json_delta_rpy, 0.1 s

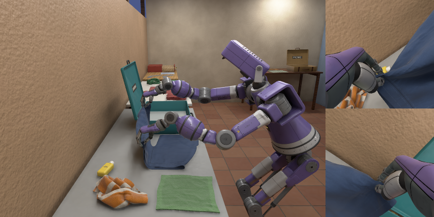R 781 -241 243, 27 -10 -96, 96 -6 28, 0, tips 18 49 121, 21 62 127, 3 54 123, -12 51 122. L 761 142 140, 31 0 -95, -95 2 -31, 0, tips 16 -46 121, 22 -61 126, 3 -57 125, -12 -52 122. Base. Camera 611 1325 683, 3 -96 -28, -100 -3 -2

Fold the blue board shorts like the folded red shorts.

{}
